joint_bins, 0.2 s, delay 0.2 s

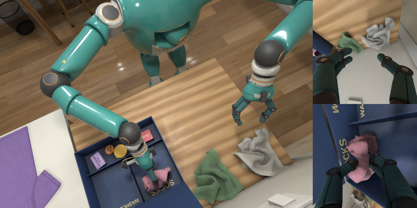R joints 98 77 -76 97 68 -54 -132, 667 -285 76, 56 6 -82, -82 -7 -57, 9, tips 0 -19 146, 12 8 147, -12 7 147. L joints 120 63 -77 101 -99 71 139, 620 98 202, 48 -17 -86, 34 94 0, 60, tips 0 39 146, 12 -38 147, -12 -38 147. Torso joints 386. Base. Camera 719 -216 852, -39 5 -92, 34 94 -9

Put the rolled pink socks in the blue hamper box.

128 128 128 128 128 128 128 1 128 128 128 128 128 128 128 128 128 128 128 128 128 128 128 128 122 128 128 128 128 128 128 128 128 128 128 128 128 128
